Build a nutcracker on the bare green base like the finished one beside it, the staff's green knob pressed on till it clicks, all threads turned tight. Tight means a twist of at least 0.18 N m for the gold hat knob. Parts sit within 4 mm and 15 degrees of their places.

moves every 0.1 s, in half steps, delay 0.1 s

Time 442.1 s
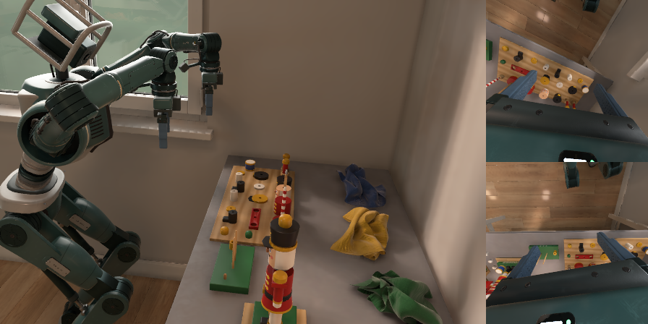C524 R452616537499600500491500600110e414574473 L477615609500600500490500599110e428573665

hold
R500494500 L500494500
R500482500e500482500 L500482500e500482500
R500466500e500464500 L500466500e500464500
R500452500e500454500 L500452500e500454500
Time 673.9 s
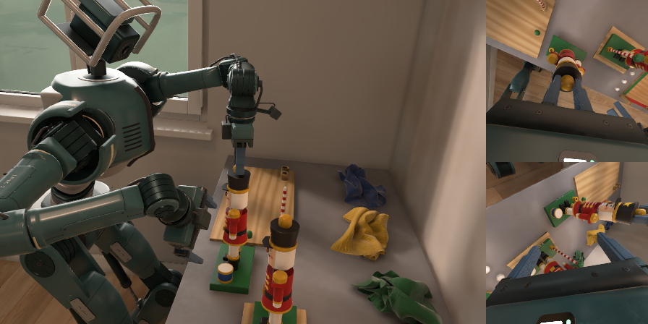C524 R487633448533573560519433572110e398603393 L504617495500600499491499400024e498574569

L500500500500610498500e503510496
L500500500502610498500
L500500500502610498500
L500500500500604498500e502510500
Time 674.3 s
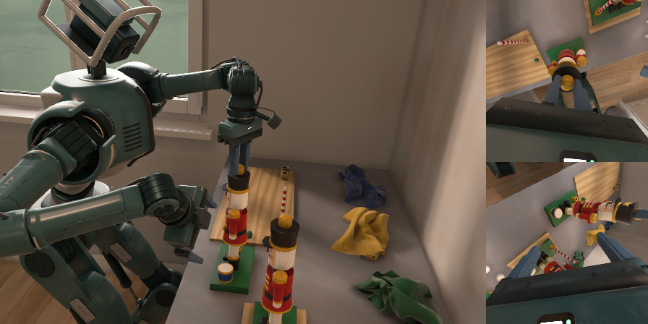C524 R487633448533573560519433572110e398603393 L504617495500600499429500430024e499576569

L502500502500566500500
L502500500500524500500
hold
L500500500
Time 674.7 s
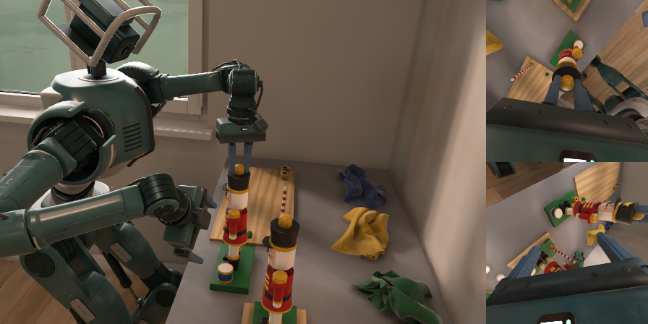C524 R487633448533573560519433572110e398603393 L504617495500600499404500472024e499578569

L500500500500500500510
L500500500500500500508
hold
hold
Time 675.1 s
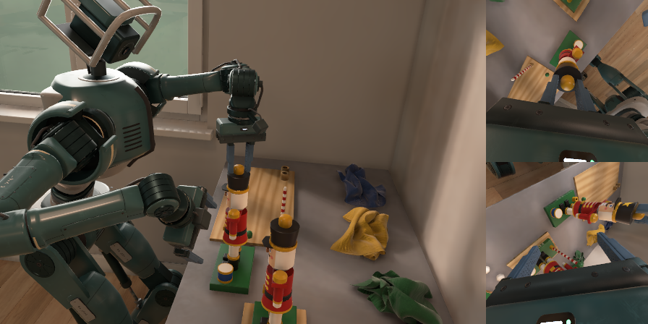C524 R487633448533573560519433572110e398603393 L504617495500600500404500472032e499578569

L500500500500492500500
L500500500500456500500
L500500500500416500500e497488504
L500500500500394500500
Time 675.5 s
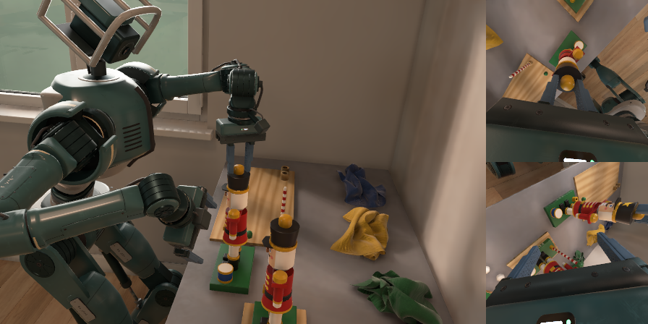C524 R487633448533573560519433572110e398603393 L504617495500600500408500460032e499578569

L500500500500390500500
L500500500500390502500e497488504
L500500500498390502500
L500500500500388500500
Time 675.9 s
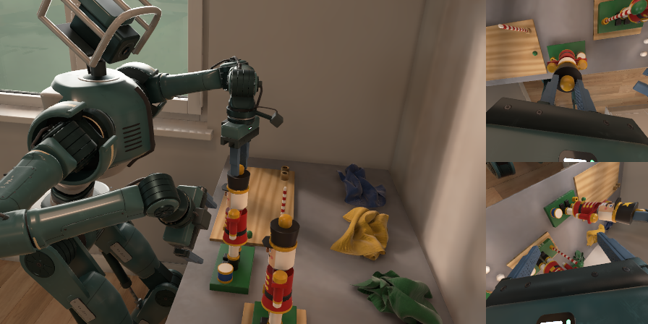C524 R487633448533573560519433572110e398603393 L504617495500600499473499404032e498574569

L500502500500390500500e496484501
L500500500500390502500
L500498502500390502500
L500500500500390502500e494480501
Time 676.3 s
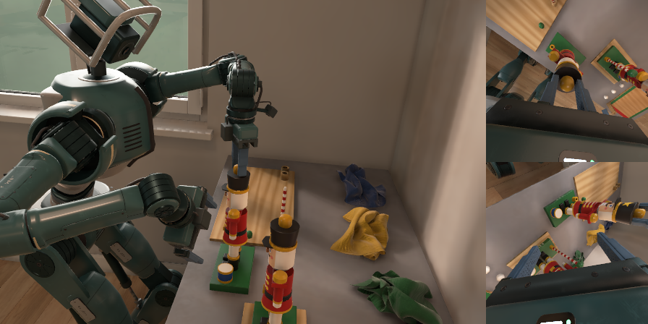C524 R487633448533573560519433572110e398603393 L504618495500600499551499414032e497572570

L500500498500390500500
L500500500500390500500
L498500500498390502500e493482503
L500500500498388502500
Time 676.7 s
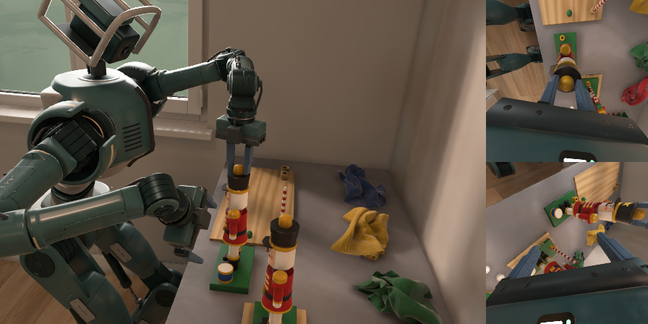C524 R487633448533573560519433572110e398603393 L504618495501600500595499468032e496569570

L500500500500390502500
L500500500500390500500e492478498
L500500500500390500500
L500498500500390502500e488476498
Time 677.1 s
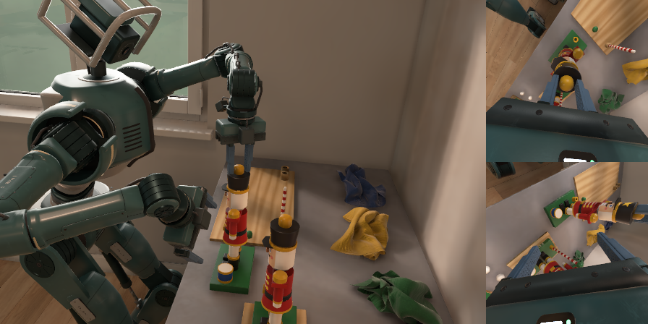C524 R487633448533573560519433572110e398603393 L504618495501600499588500547032e495564570

L500500500500390502500
L500500500500390500500
L500500500498390500500e486474497
L500500500498390502500
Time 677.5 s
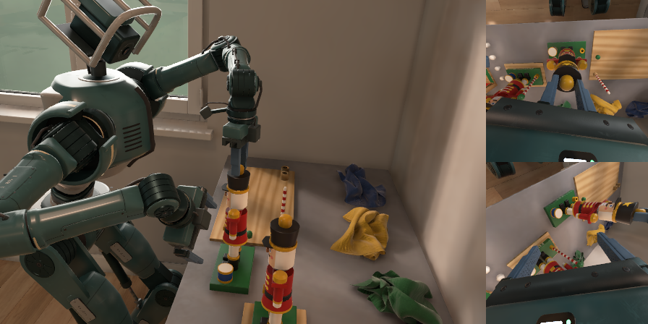C524 R487633448533573560519433572110e398603393 L504618495501600500528500596032e492560569

L500500500498390502500
L500500500500390502500e483474495
L500500500500390502500
L500500500500390500500
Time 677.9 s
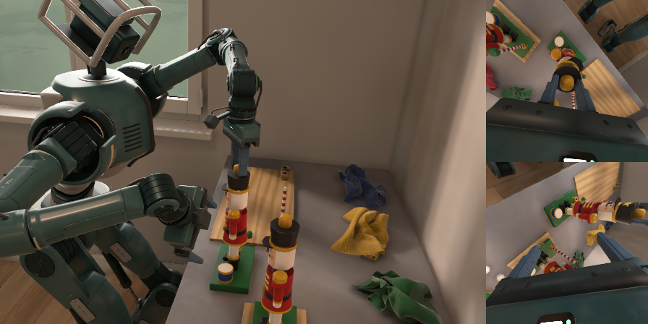C524 R487633448533573560519433572110e398603393 L504618495501600500441501581032e488553568

L498500500500398500500e479472492
L498500500500434500500
hold
L502500500
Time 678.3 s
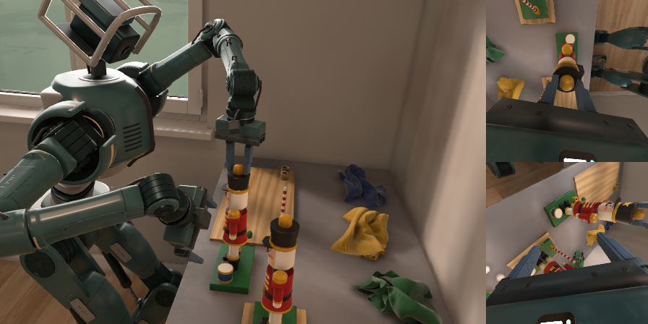C524 R487633448533573560519433572110e398603393 L504617495501600500406501535032e485549567

L502500500500500500484
hold
L500500500
hold
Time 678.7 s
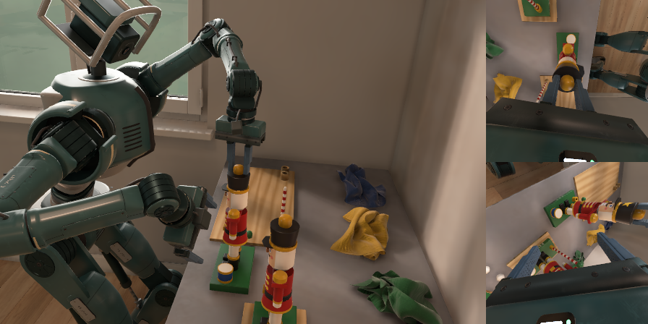C524 R487633448533573560519433572110e398603393 L504618495501600500406501533025e485549567

L500500500500508500500
L500500500500546500500
L500500500500586500500
L500500500500606500500e518524510
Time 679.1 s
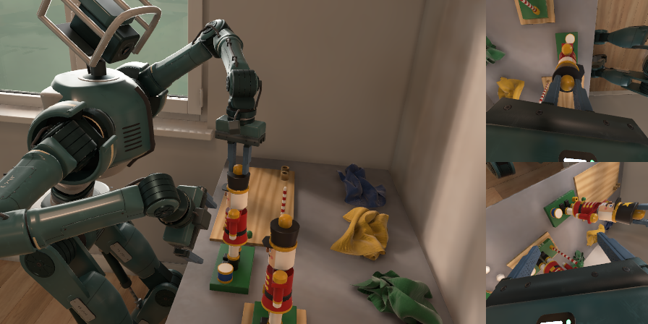C524 R487633448533573560519433572110e398603393 L504618495501600500415501553024e488552568

L500500500500610500500
L500500500500610498500
L500500500500610498500e513522505
L500500500500610500500
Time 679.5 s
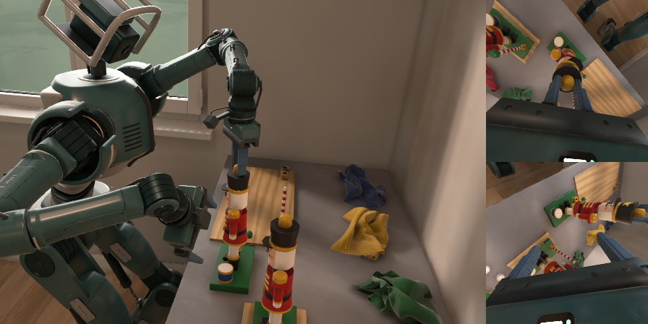C524 R487633448533573560519433572110e398603393 L504618495501600500480501598024e491557569

L500500500500610500500
L500500500500610498500e512522502
L500500500500610498500
L500500502502610498500e508518500
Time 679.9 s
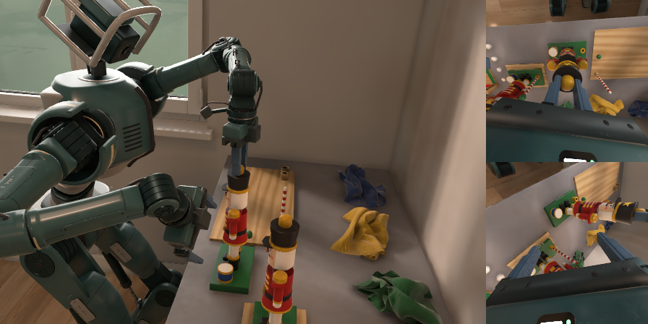C524 R487633448533573560519433572110e398603393 L504618495501600499548501588024e493561570

L500500502502610498500
L500500500500610498500
L500500500500610498500e508518500
L500500500502610498500
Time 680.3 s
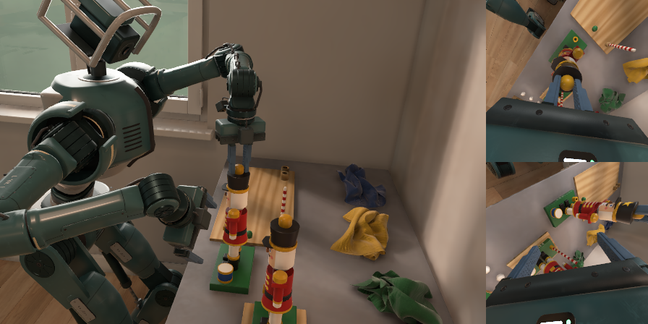C524 R487633448533573560519433572110e398603393 L504618495501600499599500516024e496567570

L500500500502610498500
L500500500500612498500e505514497
L500500500500612500500
L500500500500610500500
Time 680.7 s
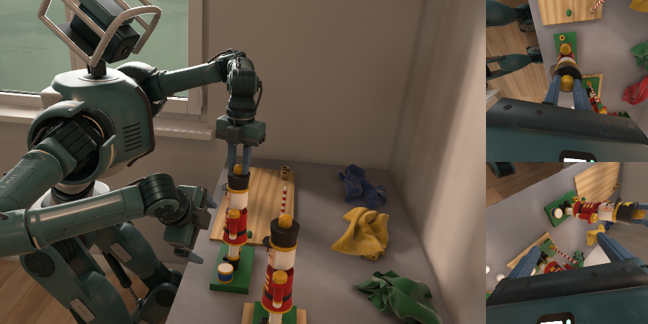C524 R487633448533573560519433572110e398603393 L504618495501600499585499448024e497570570

L500500500500610498500e504514499
L500500500500610498500
L500500500500610498500
L500500500500610500500e503510496
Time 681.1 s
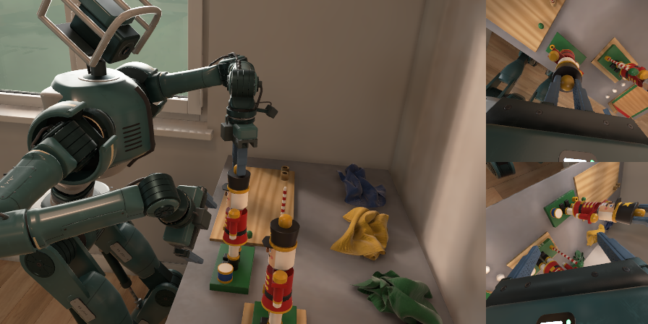C524 R487633448533573560519433572110e398603393 L504618495501600499521499402024e498573569

L500500500500612500500
L500500502500610498500
L500500502500610498500
L502500500502610498500e501506496
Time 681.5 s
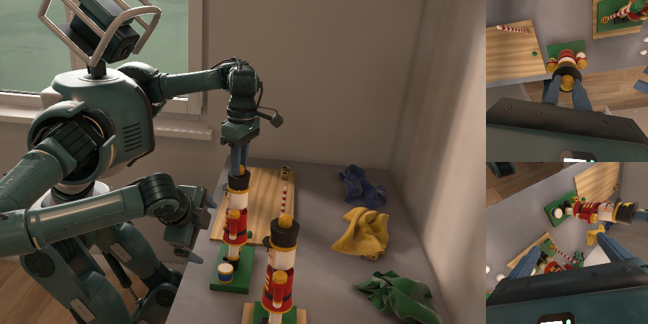C524 R487633448533573560519433572110e398603393 L504618495500600499444499417024e499576569

L500500500502604498500
L500500500500566498500
hold
L502500500500504500500
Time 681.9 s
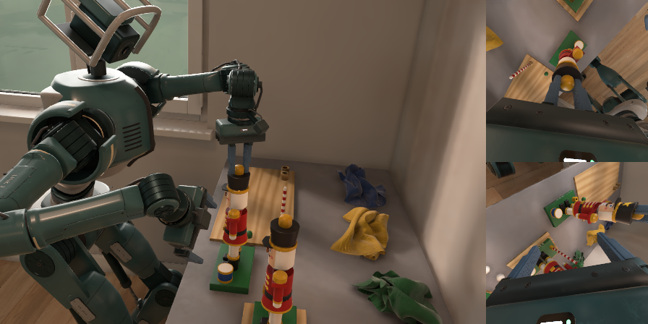C524 R487633448533573560519433572110e398603393 L504618495500600500404500471024e499578569

hold
hold
L500500500500500498510
L500500500500500500508
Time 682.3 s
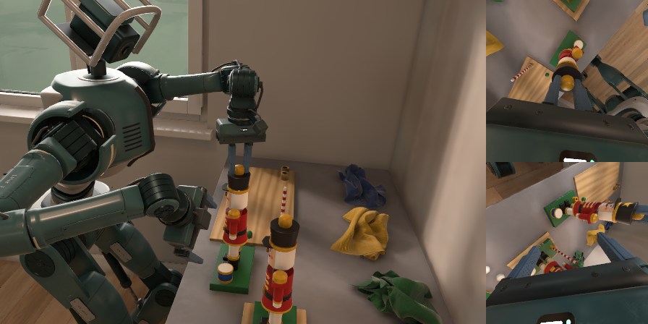C524 R487633448533573560519433572110e398603393 L504618495500600500404500473024e499578568

hold
hold
L500500500500492500500
L500500500500454500500
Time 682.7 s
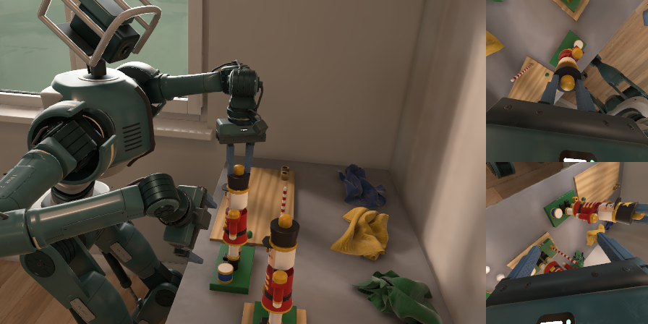C524 R487633448533573560519433572110e398603393 L504618495500600500404500473032e499578568

L500500500500414500500e497488504
L500500500500394500500
L500500500500390500500
L500500500500390502500e497486504
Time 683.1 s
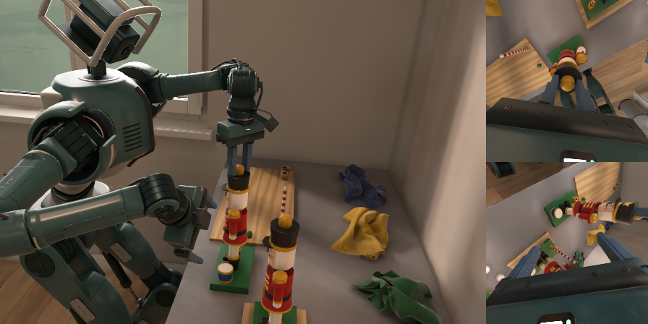C524 R487633448533573560519433572110e398603393 L504618495500600500430500429032e499577569

L500500500500390502500
L500500500500390500500
L500500500500390500500e495486503
L500500500498390500500
